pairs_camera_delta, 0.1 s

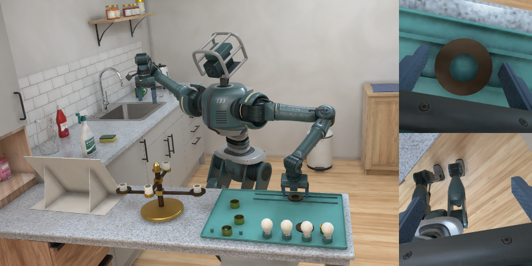R -268 -169 2106, 9 94 32, -69 -17 70, 110. L 438 281 1868, 20 73 65, 95 2 -32, 89. Base. Camera 920, -9 -94 -32

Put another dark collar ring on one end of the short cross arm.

R: position x=+0 y=+0 z=+0 | L: position x=+0 y=+0 z=+0 grip=-27 | base forward=+0 left=+0 turn_left=+0.0
